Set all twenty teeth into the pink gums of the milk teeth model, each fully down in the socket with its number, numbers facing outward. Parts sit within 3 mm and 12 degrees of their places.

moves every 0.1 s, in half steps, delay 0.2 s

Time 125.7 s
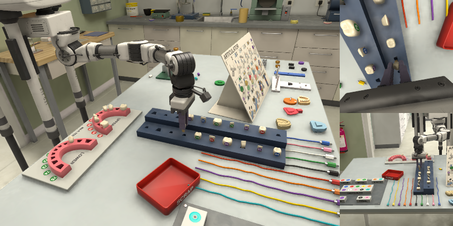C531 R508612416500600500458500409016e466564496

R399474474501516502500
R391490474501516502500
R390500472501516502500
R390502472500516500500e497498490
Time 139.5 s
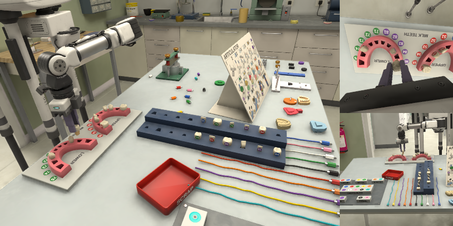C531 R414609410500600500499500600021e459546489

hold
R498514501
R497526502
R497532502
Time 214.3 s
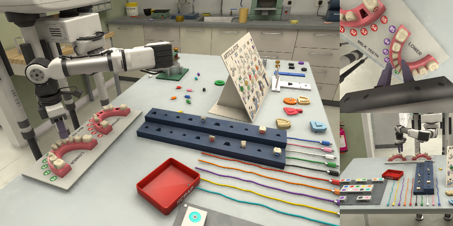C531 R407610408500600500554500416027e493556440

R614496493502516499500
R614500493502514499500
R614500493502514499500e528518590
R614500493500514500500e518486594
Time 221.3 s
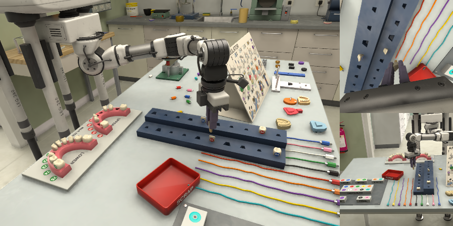C531 R524603396501600500532500405013e507559484

R387502497498468501500e499494503
R387502497498466501500e499492498
R388500499500466500500e497486488
R388500499501466502500e497486479
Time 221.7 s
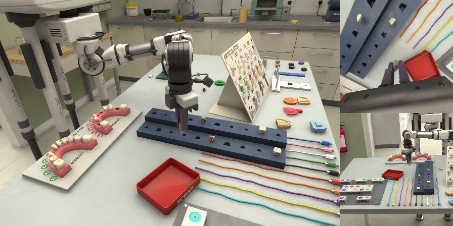C531 R500603396501600500553499415013e506558485

R389500496499466503500e496486474
R389500496498466501500e494482466
R387500497500466500500e493478460
R387500497500466500500e491474457
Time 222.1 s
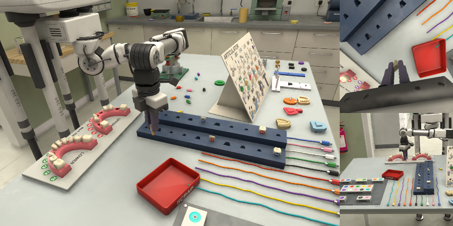C531 R477603396500600500572500431013e505554480

R389500496500466500500e488476449
R390500498498466501500e483474445
R388500499498468501500e478470439
R388500499498468501500e473466435
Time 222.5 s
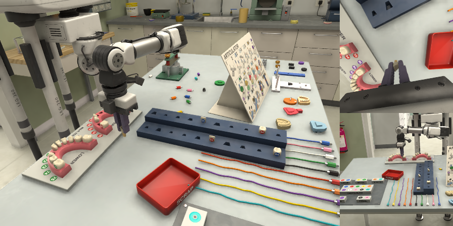C531 R454603396501600500587500450013e503549469

R387500497500466500500e468466426
R389500496501466502500e467488417
R388500499499466503500e464504412
R390504498498466501500e455496413
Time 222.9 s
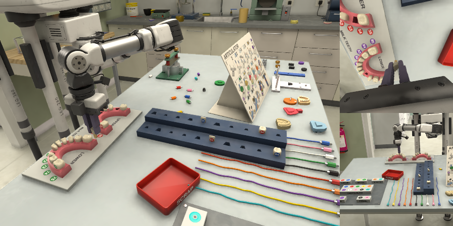C531 R431603395501600500596499472013e496543454

R392510499498466501500e450502411
R404520499500466500500e453518416
R422528498500466500500e456516430
R445526498498466501500
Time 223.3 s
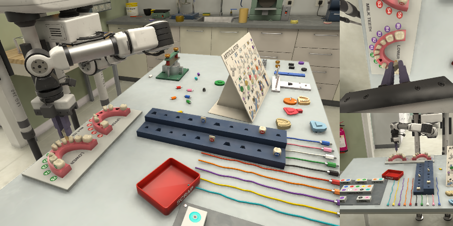C531 R408604396500600500600500496013e487544436

R465518500498468501500
R482510501498480501500
R496504500500492500500
hold
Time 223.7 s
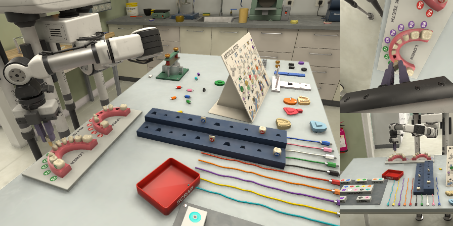C531 R398609395500600500598500519013e481544429

hold
R500512500
R500526500
R500532500
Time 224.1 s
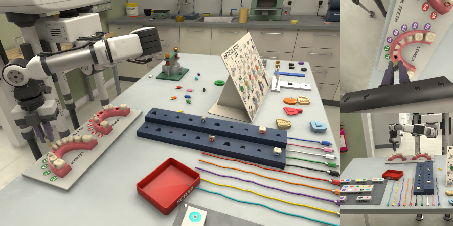C531 R398609395500600500598500520013e481544429

R500530500
R500526500
R500524500
R500524500
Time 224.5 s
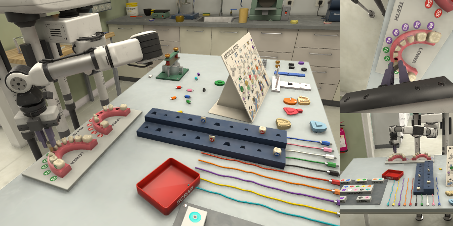C531 R398615395500600500598500520013e481547428

R500524500e501506497
R501524502e498504497
R500522500
R500514500
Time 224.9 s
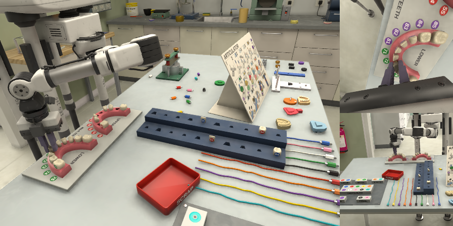C531 R398620395500600500598500520013e481549427

hold
hold
R500504500
R500502500500500500510
R500500500
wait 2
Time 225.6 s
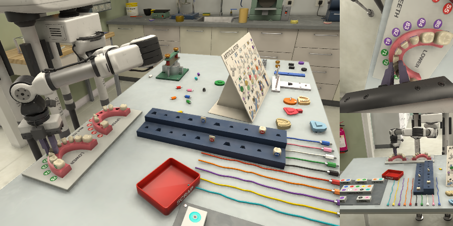C531 R398622395500600500598500520013e481549427

hold
R500500500
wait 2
R500484500
R503466501500498500516
R513444499498494501500
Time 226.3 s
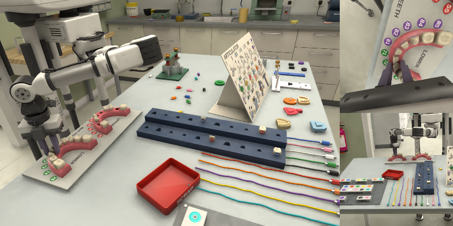C531 R398622396500600500598500520023e481549427

R533434497497492499500
R567446495495488499500e538472564
R597468496495484499500e553484585
R614486495495484499500e559500595
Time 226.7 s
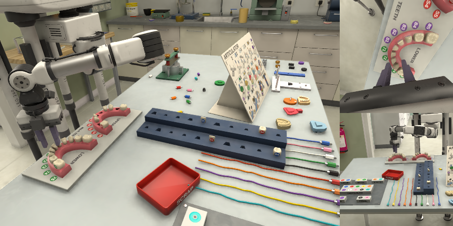C531 R402610395500600498597500524039e486544435

R618494495493484497500e553508594
R618500495493484497500e545510592
R617500493493484497500e539512589
R617502493493484497500e529510585
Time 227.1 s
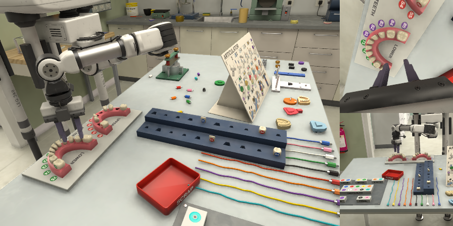C531 R425607394502600494594500535039e497545454

R617500493495484496500
R618500495495484496500
R618500495495484496500
R618500495492484495500e510508564
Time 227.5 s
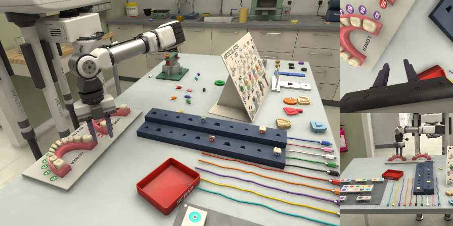C531 R450607392505599490589500546039e503548471

R615500494492482495500
R616500496494482494500
R615500494495484496500e505512539
R618500495495484496500e502508531
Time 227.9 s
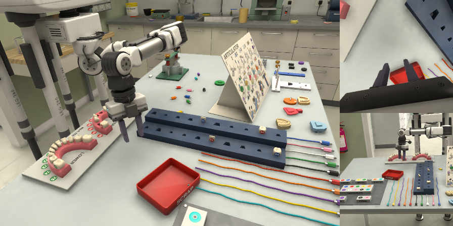C531 R474607391509599486583500556039e505550483

R618500495494484494500e502508527
R618500495494484494500e502512520
R617500493494484494500e502510511
R615500494494484494500e501508506
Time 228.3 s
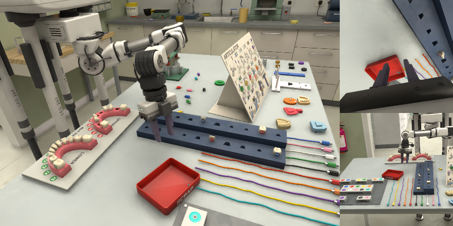C531 R498607390514598484576500565039e505553489

R615500494494484494500e502508499
R615498494494484494500e502508492
R617500493496484493500e502510485
R618500495496484493500e502510480
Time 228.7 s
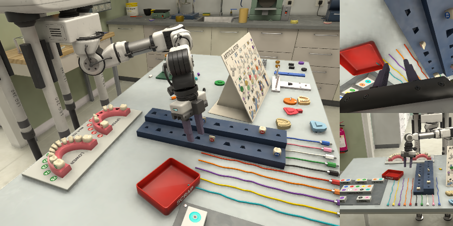C531 R523607389519597482568500573039e506554489

R616500496496484493500e503510473
R615498494494484494500e502514468
R614502493496484493500e501512458
R614510493496482493500e500516449
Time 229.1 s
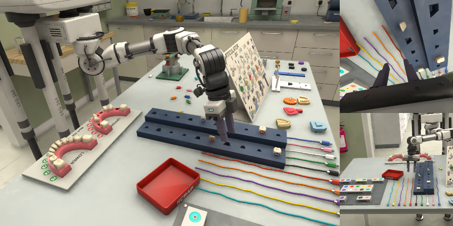C531 R547607388525595482559500581039e506557484

R613518494496482493500e496518446
R599528495496484493500
R581534496496484493500
R557532494497484490500
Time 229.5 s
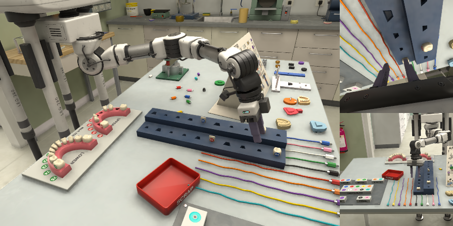C531 R571609387531594483549500587039e506561472

R537524496498486492500
R519512496497490495500
hold
hold
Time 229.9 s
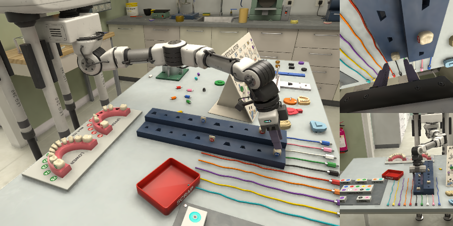C531 R582615386537592484539500592039e505565467

hold
hold
hold
R497510499
R495522499
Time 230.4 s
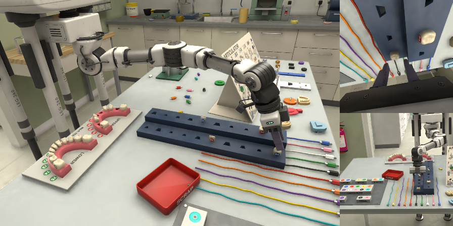C531 R582615386537591484538500592039e505565467

R496532500
R500532500
R500526500
R500518500
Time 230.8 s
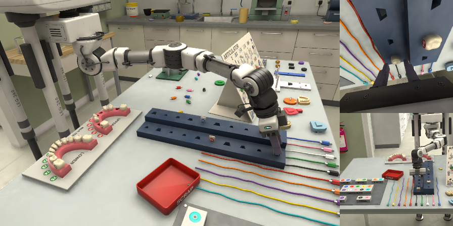C531 R582621386537591484538500592039e506568468

R500508500
R500502500
hold
R500500500500502500461
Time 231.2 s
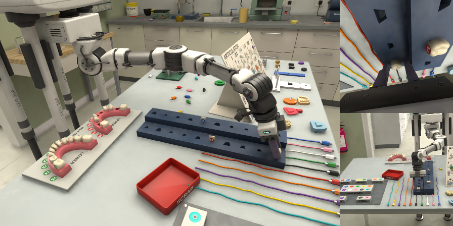C531 R581623386537591484538500592039e506569468

hold
hold
hold
hold
hold
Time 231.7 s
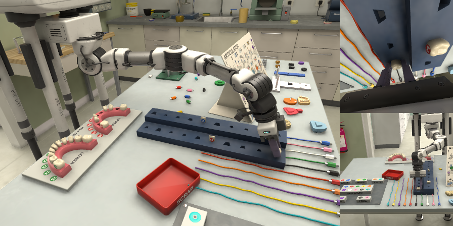C531 R582623386537591484539500592025e506569468

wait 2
R500484500
R500466500e499478498
R496444500500508500500e498466508
R487430501499520503500
R464422505498530504500
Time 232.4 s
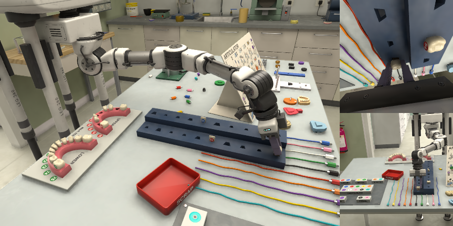C531 R582619386537591484539500592025e505565468

R439428511496534505500
R414450516497538507500e503474584
R399474518497538507500
R389492521498538508500
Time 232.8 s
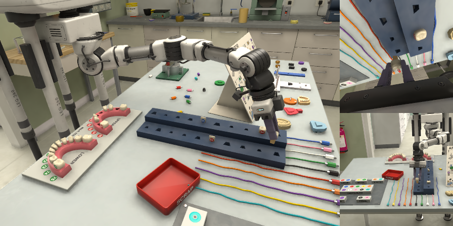C531 R572604387531592475558503582025e506559481

R388502522498538508500e498508578
R388502522498540508500e496510568
R388502522498540508500e495514561
R387502525501538509500e494516552
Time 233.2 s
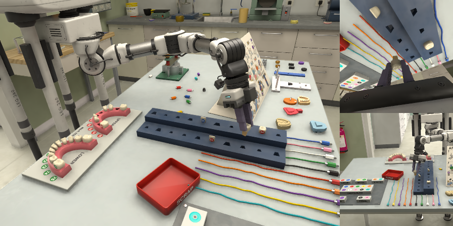C531 R550602392519592466577507563025e506560497

R387502525501538509500e493512546
R386502523501540509500e492514542
R386502523500540507500e494518536
R387502525500538507500e493516532
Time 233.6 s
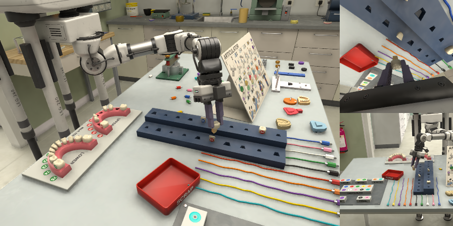C531 R527602397505593463591511540025e504562507

R387502525501538509500e494514522
R387502525502538508500e496514516
R387500525502540508500e498514515
R388500527502540508500e499514510
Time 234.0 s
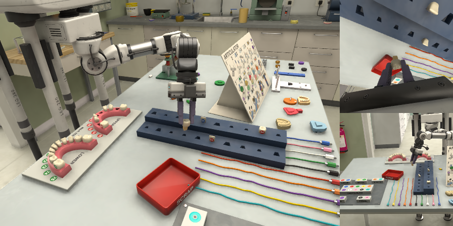C531 R504602402491593464598515514025e503565513

R388502527502538508500e500512500
R388502527504538507500
R388500527504538507500
R389500529504538507500e505506481
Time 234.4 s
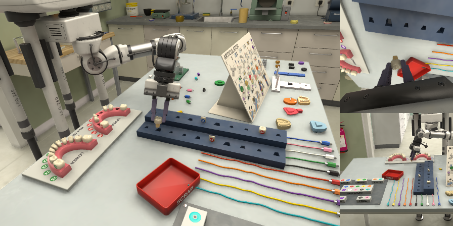C531 R481602408478593469597519487025e503567514

R389500529504540507500e507504477
R391498528506540506500e511502468
R394498528506538506500e512500461
R404500527505538504500
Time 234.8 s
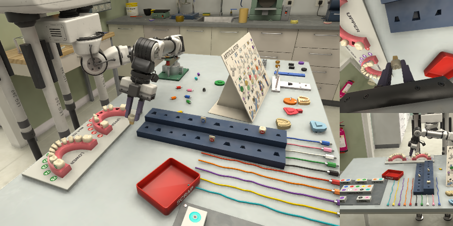C531 R458602414467592480589523461025e504568509

R418500523505538504500
R440500517505538504500
R460500512502542503500
R481500507487564501500e507532461
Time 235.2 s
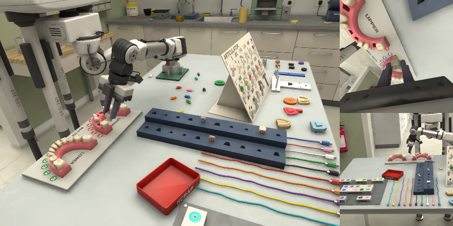C531 R439602420461592493575527440025e507569498

R493500504469588502500e502556468
R500500500457600502500e499566475
R500500500459596501500
R500500500472562500500
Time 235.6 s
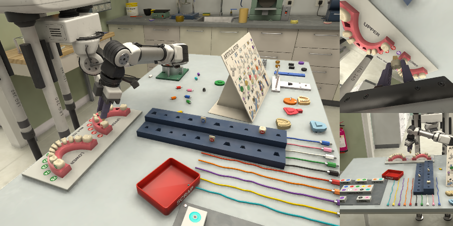C531 R436602421459591501536517408025e507579491

hold
R502500499497504499500
hold
R500500500
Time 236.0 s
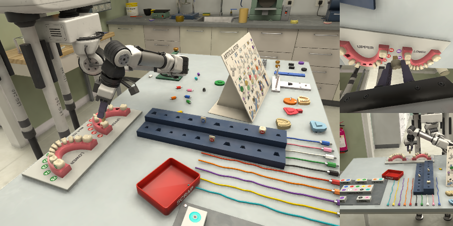C531 R436602421459591500500500400025e507584489

hold
B498504500
B496510500
B493519500
B490526500
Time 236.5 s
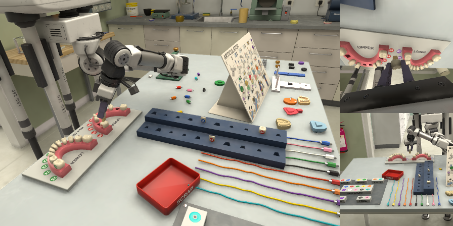C531 R436602422459591500500500400025e507584491

B488532500
B487536499
B486539499
B485541499
